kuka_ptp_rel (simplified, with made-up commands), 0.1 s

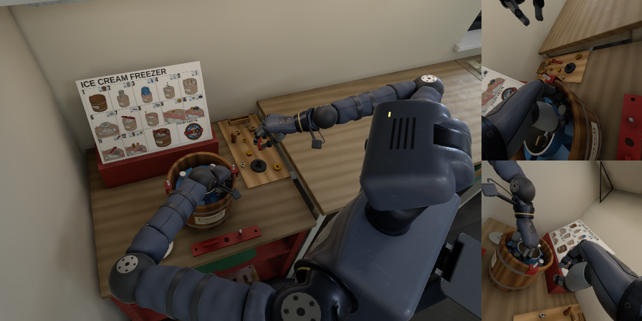R joints 107 84 -121 138 34 -25 52, 450 -200 303, 35 24 -90, 74 52 43, 6, tips 15 32 125, 15 62 126, 6 44 74, -10 40 66, -22 39 59. L joints 77 26 -97 98 76 -41 -1, 483 -47 166, 2 -2 -100, -25 97 -2, 15, tips 15 -32 124, 23 -62 125, 7 -62 125, -10 -43 56, -22 -42 51. Torso joints 732. Base. Camera 105 395 1063, 36 -51 -78, -77 -64 6

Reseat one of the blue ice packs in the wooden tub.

R: GRIP(6.3)
L: PTP_REL {A1 -0.09, A2 0.14, A3 -0.06, A4 0.20, A5 -0.22, A6 0.07, A7 0.14}
L: GRIP(0.0)
